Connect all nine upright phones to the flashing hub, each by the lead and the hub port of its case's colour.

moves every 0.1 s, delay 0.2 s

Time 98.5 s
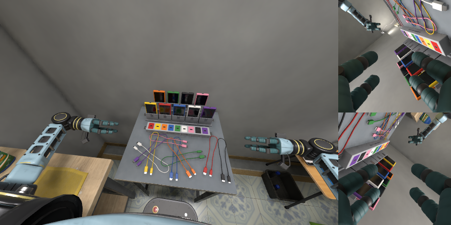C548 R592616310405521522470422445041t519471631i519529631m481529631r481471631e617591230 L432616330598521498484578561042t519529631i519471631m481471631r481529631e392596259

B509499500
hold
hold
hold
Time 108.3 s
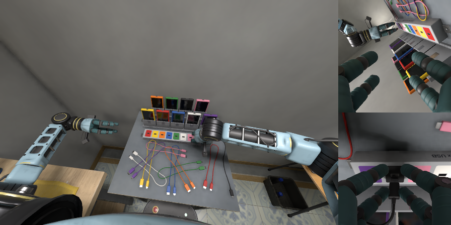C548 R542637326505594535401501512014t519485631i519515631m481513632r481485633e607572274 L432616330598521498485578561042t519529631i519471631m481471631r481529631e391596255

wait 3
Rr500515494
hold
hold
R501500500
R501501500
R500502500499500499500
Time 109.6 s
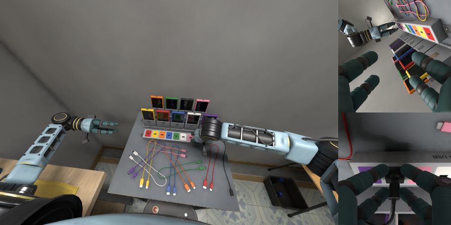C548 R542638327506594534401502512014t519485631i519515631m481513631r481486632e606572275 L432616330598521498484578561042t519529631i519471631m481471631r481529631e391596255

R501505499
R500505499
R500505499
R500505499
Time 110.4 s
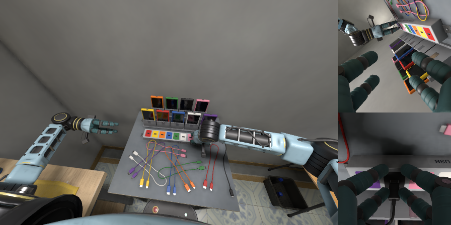C548 R542641327506594534401502512014t519485631i519515631m481512631r481486632e606573276 L432616330598521498485578561042t519529631i519471631m481471631r481529631e391596256

hold
hold
hold
R501504499499500499500
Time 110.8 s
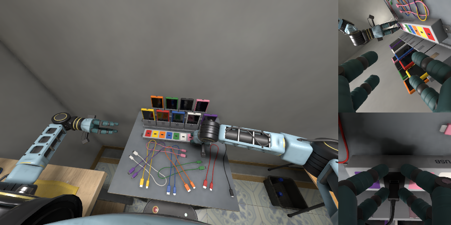C548 R542641327506594534401502512014t519485631i519515631m481512630r481485632e606573276 L432616330598521498485578561042t519529631i519471631m481471631r481529631e392596256

R501505499
R501507500
R502507500
hold
hold
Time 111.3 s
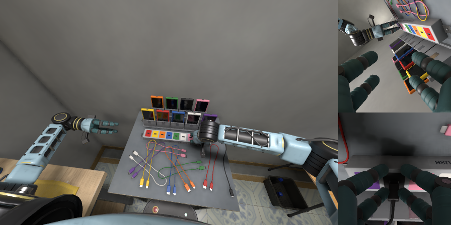C548 R542642327507594534401503512014t519485631i519515631m481511630r481485632e605574276 L432616330598521498485578561042t519529631i519471631m481471631r481529631e392596256

hold
R502502499m500493497r500508497
R502500498500500500500m500500501r500499500
R501499498t500498500i500502500m500502500r500498500
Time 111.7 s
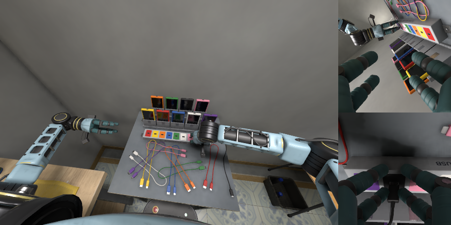C548 R542642328507594534401503511014t519485631i519515631m481511630r481485632e605574276 L432616330598521498485578561042t519529631i519471631m481471631r481529631e392596256

R501498498t500497500m500503500r500498500
R502494499500500501500i500502500e502494501
R502491500500500502500
R503489500501500503500i500501500m500502500r500498500
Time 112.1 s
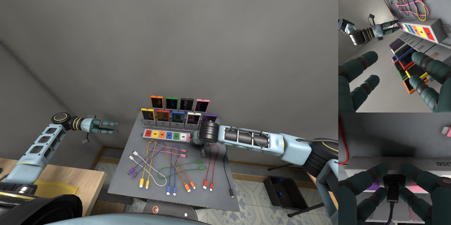C548 R542642327507594534401503511017t519483631i519517631m481514630r481482632e605573275 L432616330598521498484578561042t519529631i519471631m481471631r481529631e391596255

R503489500m500503500r500499499
R502491500501500502500i500501500m500503501
hold
hold
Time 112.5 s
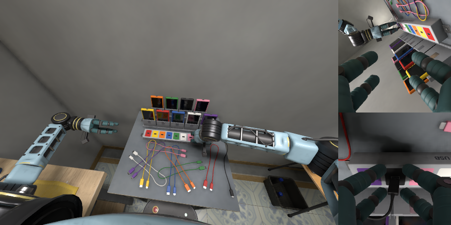C548 R542638327505594535401501511019t519482631i519518631m481516630r481481632e607571275 L432616330598521498485578561042t519529631i519471631m481471631r481529631e391596255

hold
R501500499r500501500
hold
Rt500503500i500497500m500482494r500518495
Rm500480493r500520493
Rt500502500
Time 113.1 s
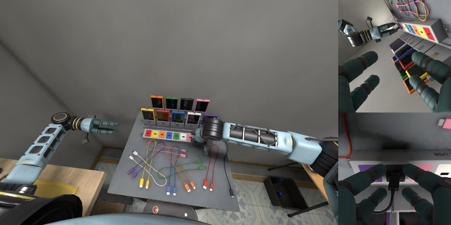C548 R543638327504593535401500511020t519482631i519518631m481518631r481482631e608571274 L432616330598521498485578561042t519529631i519471631m481471631r481529631e391596255

Rm500484492r500516492
Rm500480489r500521488
hold
hold
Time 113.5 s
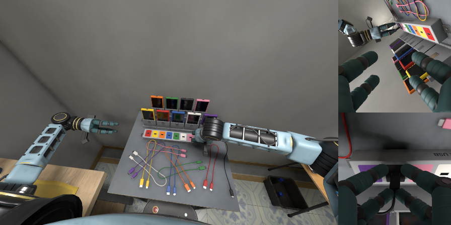C548 R543637327504593535401500511014t519485631i519515631m481508628r481491629e608571274 L432616330598521498485578561042t519529631i519471631m481471631r481529631e391596255

hold
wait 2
R501501500
R501501501499501500500
R501503501
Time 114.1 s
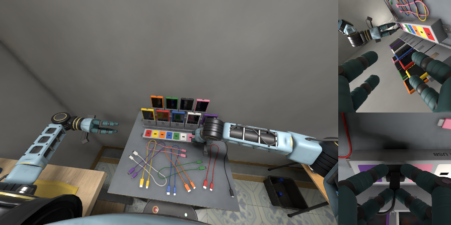C548 R543637327504593535401500511014t519485631i519515631m481508628r481492629e608571274 L432616330598521498485578561042t519529631i519471631m481471631r481529631e391596255

R501505501
R501507500
R501509500
R501510500
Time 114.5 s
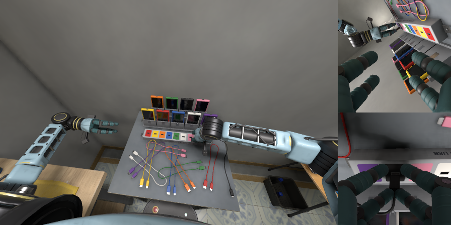C548 R542638328504594535401500512014t519485631i519515631m481508628r481492629e607571275 L432616330598521498485578561042t519529631i519471631m481471631r481529631e392596256

R501511500
R502513500
R502512500
R502512499
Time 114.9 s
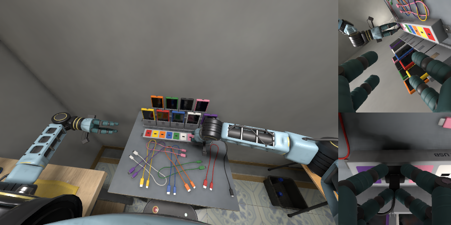C548 R542639329504593536401500512014t519485631i519515631m481508628r481492628e607572276 L432616330598521498485578561042t519529631i519471631m481471631r481529631e392596256

R502512500498500500500
R502511500
hold
hold
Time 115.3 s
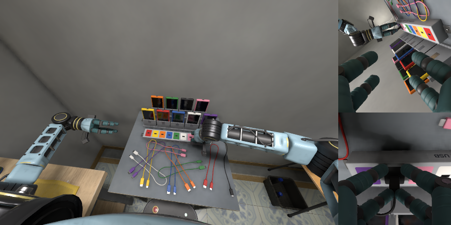C548 R542639329505593537401500512014t519485631i519515631m481508628r481491628e607572276 L432616330598521498485578561042t519529631i519471631m481471631r481529631e392596257

R502505499499500500500t500497500i500503500m500513503r500488503
R502501498500500500500m500515504r500486504
R502499498m500517504r500484504
Rm500515504r500487504
Rm500504501r500498501
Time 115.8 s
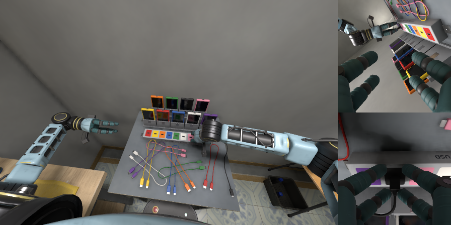C548 R542640328505593537401500512019t519482631i519518631m481518631r481481631e607572274 L432616330598521498484578560042t519529631i519471631m481471631r481529631e391596256

R500497496m500497500r500503500
R499494487m500495499r500505499
R498490475499500500500m500495499
R500483462490499500500
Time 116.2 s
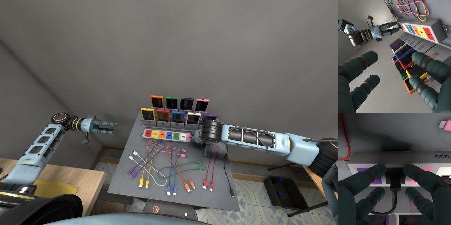C548 R542639327505593537401500512020t519482631i519518631m481521632r481480632e607572274 L432616330598521498484578561042t519529631i519471631m481471631r481529631e391596255

R504478453480498500500
R513479449470498499500
R521484447463497499500
R528491447460496500500
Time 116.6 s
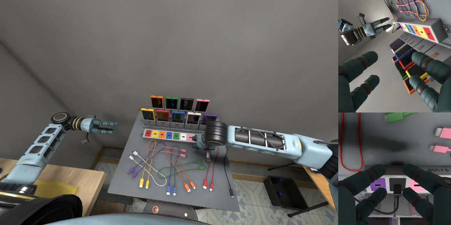C548 R543633312505598520401503510020t519482631i519518631m481519631r481481631e611569272 L432616330598521498485578561042t519529631i519471631m481471631r481529631e391596256

R533496446459496501500e511494487
R535502445459497501500e511497486
R537505446459497501500
R538510448459497502500
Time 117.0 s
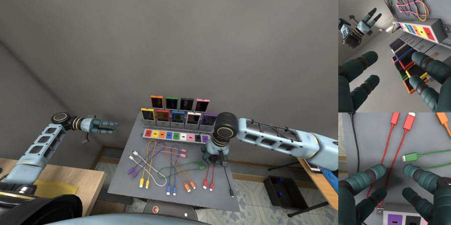C548 R553631294505597476400506504020t519482631i519518631m481518631r481481631e615567267 L432616330598521498485578561042t519529631i519471631m481471631r481529631e391596255

R537515451459497503500
R534521456458498504500
R529527462460498504500
R520530472469499503500
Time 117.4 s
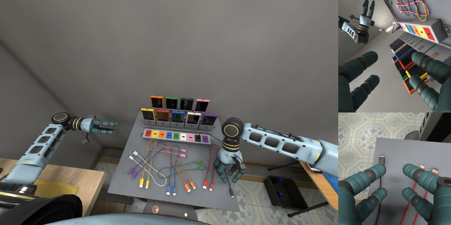C548 R565635277504576435400503499020t519482631i519518631m481518631r481481631e617570263 L432616330598521498484578561042t519529631i519471631m481471631r481529631e391596256

R512529481480499502500
R506520489
hold
hold
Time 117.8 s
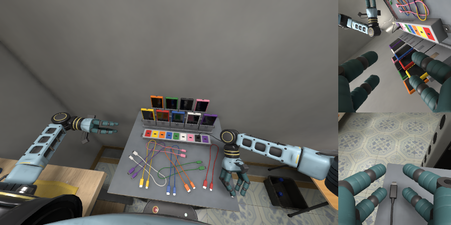C548 R570644269502554416400499497020t519482631i519518631m481518631r481481631e613577264 L432616330598521498484578561042t519529631i519471631m481471631r481529631e391596255

hold
hold
R500491499500500500500i500499500m500499500r500502500
R500484500498501500500t500508497i500488496m500488496r500514495e502492502
R501487503491503500500t500501500i500498500m500498500r500503499e495494511
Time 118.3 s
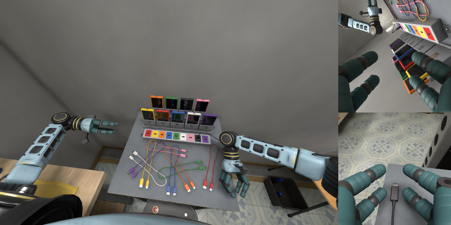C548 R571644268502553415400500497020t519482631i519518631m481518631r481481631e613577264 L432616330598521498484578561042t519529631i519471631m481471631r481529631e391596256

R503497506484506500500t500512496i500482493m500482493r500518493e486499520
R503509506482507500500t500498502i500504502m500504502r500495502e480505523
R503515504486506500500e480507520
R502513501492503500500e486505513
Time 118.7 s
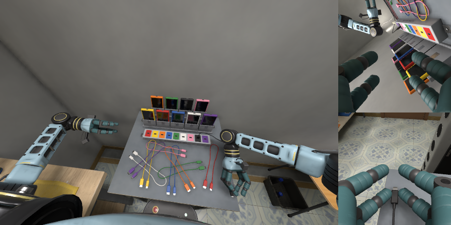C548 R571641270499543410400499501003t519489629i519508628m481508628r481492628e610576269 L432616330598521498484578561042t519529631i519471631m481471631r481529631e391596256

R501507499
Rt500499500
Rm500501500
hold
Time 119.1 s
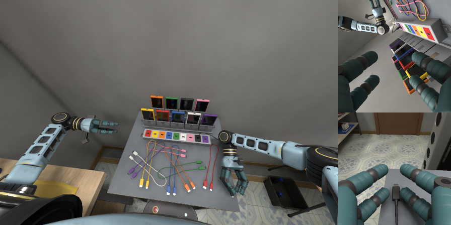C548 R571645270495534406400500505015t519484631i519516631m481516631r481484631e606577272 L432616330598521498484578561042t519529631i519471631m481471631r481529631e391596255

hold
R500500498
R499501497
R499503496
R499504496
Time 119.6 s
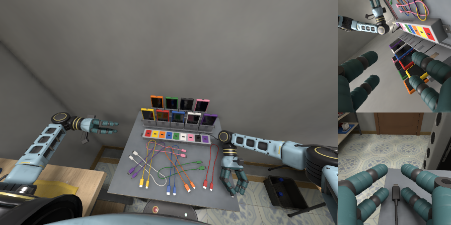C548 R571645270495534406400500505016t519484631i519516631m481516631r481484631e607577272 L432616330598521498484578561042t519529631i519471631m481471631r481529631e391596255

R500505497
R500506498
R500506499
R500505499
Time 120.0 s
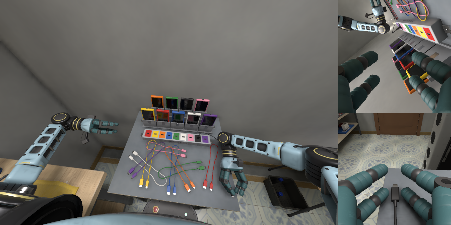C548 R571646269495534406400500505016t519484631i519516631m481516631r481484631e606578272 L432616330598521498484578561042t519529631i519471631m481471631r481529631e391596255

R500504499
R501503499
R501503499
R500500499
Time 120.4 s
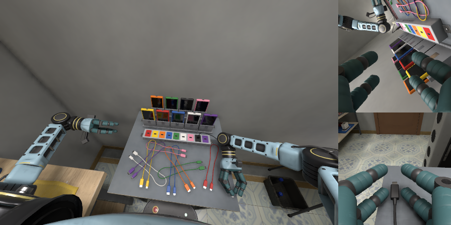C548 R571648269495534406400500505016t519484631i519516631m481516631r481484631e605579272 L432616330598521498484578561042t519529631i519471631m481471631r481529631e391596255

hold
R501500499
hold
hold
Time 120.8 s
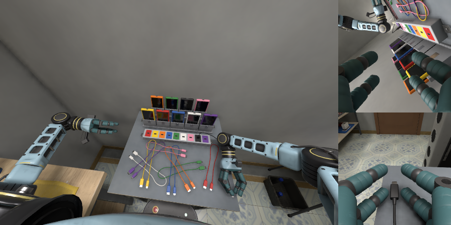C548 R571648269495534406400500505016t519484631i519516631m481516631r481484631e605579272 L432616330598521498484578561042t519529631i519471631m481471631r481529631e391596255

hold
Rt500501500i500499500m500492500r500508500
Rm500478490r500521492
Rm500477489r500520491
Rm500478489
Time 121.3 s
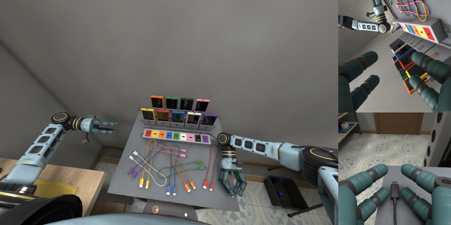C548 R571648269495534406400500505015t519484631i519515631m481512631r481488631e606579272 L432616330598521498484578561042t519529631i519471631m481471631r481529631e391596255

Rm500478488
hold
Rr500518492
hold
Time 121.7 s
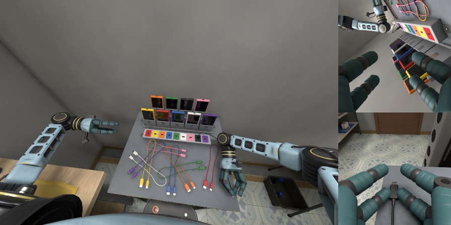C548 R571648269495534406400500505014t519485631i519515631m481510630r481487631e606579272 L432616330598521498484578561042t519529631i519471631m481471631r481529631e391596255

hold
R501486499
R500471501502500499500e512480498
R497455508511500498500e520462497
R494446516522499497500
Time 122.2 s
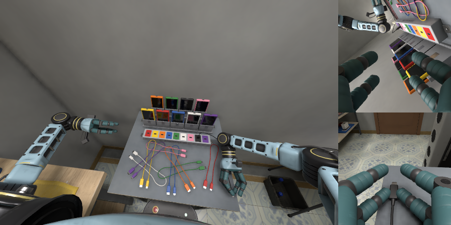C548 R571646269495534406400500505014t519485631i519515631m481509629r481487631e607577271 L432616330598521498484578561042t519529631i519471631m481471631r481529631e391596255

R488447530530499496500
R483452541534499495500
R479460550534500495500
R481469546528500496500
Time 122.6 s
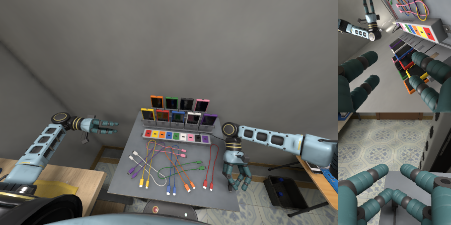C548 R568630276498557418400503504014t519485631i519515631m481502626r481492629e614562270 L432616330598521498485578561042t519529631i519471631m481471631r481529631e391596256

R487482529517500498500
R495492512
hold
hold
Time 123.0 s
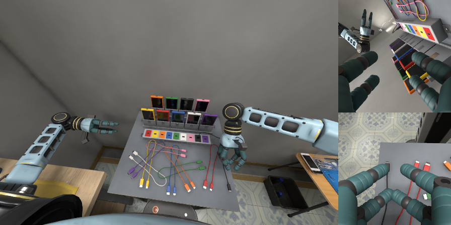C548 R563621290501578438400506505014t519485631i519515631m481502626r481492629e613557271 L432616330598521498485578561042t519529631i519471631m481471631r481529631e391596255

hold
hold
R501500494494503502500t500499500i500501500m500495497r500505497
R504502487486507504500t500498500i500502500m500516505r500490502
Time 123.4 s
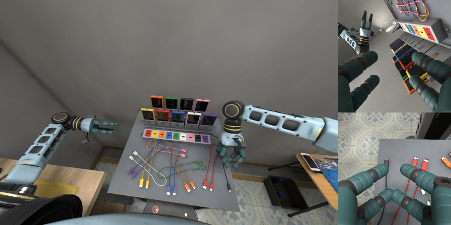C548 R562620291501579438400506505014t519485631i519515631m481502626r481492629e613557271 L432616330598521498484578561042t519529631i519471631m481471631r481529631e391596255

R512516479477511507500
R520533472471514509500
R523549470469515509500r500496501
R521556471470514508500
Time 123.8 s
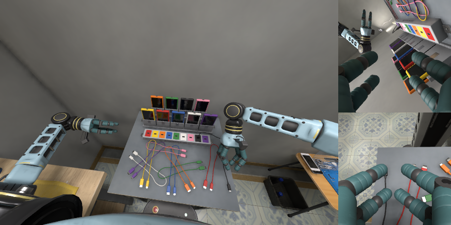C548 R564623286492567426401502513017t519483631i519517631m481513630r481485631e614562270 L432616330598521498485578561042t519529631i519471631m481471631r481529631e391596255

R513552477478510506500m500501500
R506542483487506503500e485527505
R501527490495503501500e489515505
R500513495
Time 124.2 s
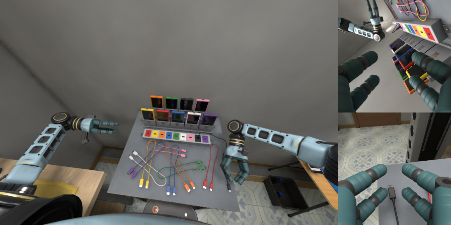C548 R570640277474538411404500528018t519483631i519517631m481518631r481482631e610575270 L432616330598521498484578561042t519529631i519471631m481471631r481529631e391596255

hold
hold
hold
hold
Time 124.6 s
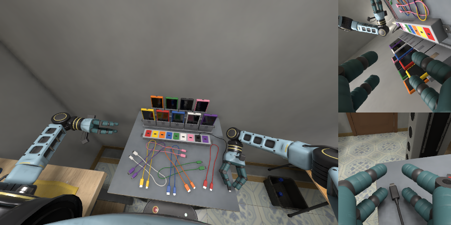C548 R570645276473536411404500529018t519483631i519517631m481518631r481482631e609576271 L432616330598521498484578561042t519529631i519471631m481471631r481529631e391596255

R500500498500500500500
R499502496
R499503495
R499505496
R500505497
R500506499
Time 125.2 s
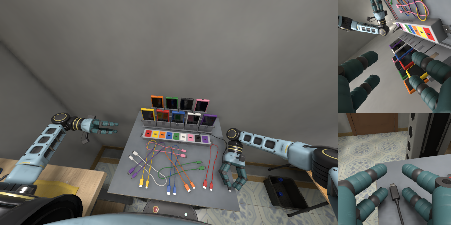C548 R570645275473536411404500529018t519483631i519517631m481518631r481482631e609577270 L432616330598521498484578561042t519529631i519471631m481471631r481529631e391596255

R500505499
R500504499
R500503499
R500503499
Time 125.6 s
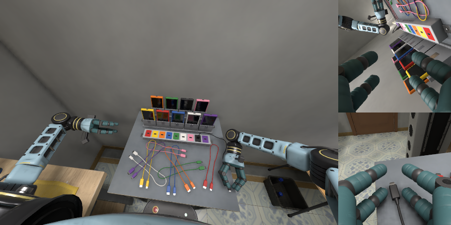C548 R570647275473536411404500529018t519483631i519517631m481518631r481482631e608578270 L432616330598521498484578561042t519529631i519471631m481471631r481529631e391596255

hold
R500500499m500499500r500501500
hold
hold
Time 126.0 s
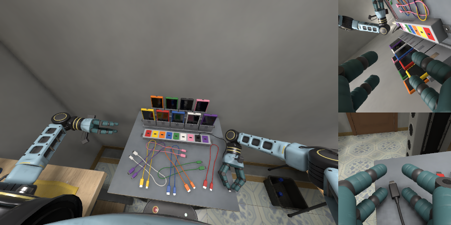C548 R570648275473536411404500529018t519483631i519517631m481517631r481482631e608578271 L432616330598521498484578561042t519529631i519471631m481471631r481529631e391596256

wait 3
Rt500502500i500498500m500495500r500504500
Rm500479492r500521492
Rm500477490
Rm500478489
Rm500478488
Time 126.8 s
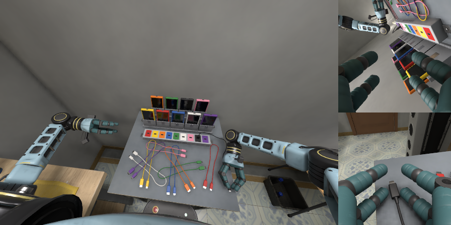C548 R570648275473536411404500529015t519484631i519516631m481511630r481487631e608578271 L432616330598521498484578561042t519529631i519471631m481471631r481529631e391596255

hold
hold
Rm500480489r500518492
Rm500481489
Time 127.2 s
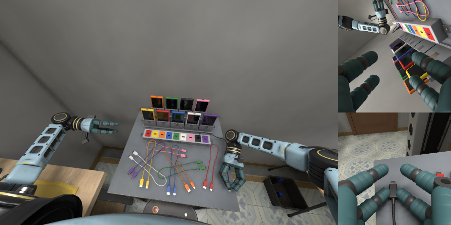C548 R570648275473536411404500529014t519485631i519515631m481509629r481486631e608578271 L432616330598521498484578561042t519529631i519471631m481471631r481529631e391596255

R501500499
hold
hold
R501485499
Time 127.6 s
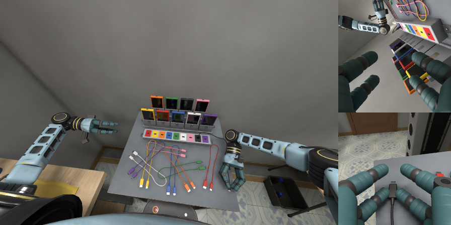C548 R570648275473536411404500529014t519485631i519515631m481508629r481485631e608578271 L432616330598521498484578561042t519529631i519471631m481471631r481529631e391596255

R500470500502500500500
R496453508512500498500
R492445518524500496500
R485445533533499494500
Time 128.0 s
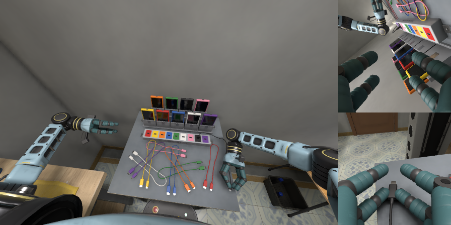C548 R569642275473537411404500529014t519485631i519515631m481508628r481485631e612573268 L432616330598521498485578561042t519529631i519471631m481471631r481529631e391596255

R480451544537498493500e511462497
R475458553536498492500e500467509
R474462557534498493500
R473465559532499493500
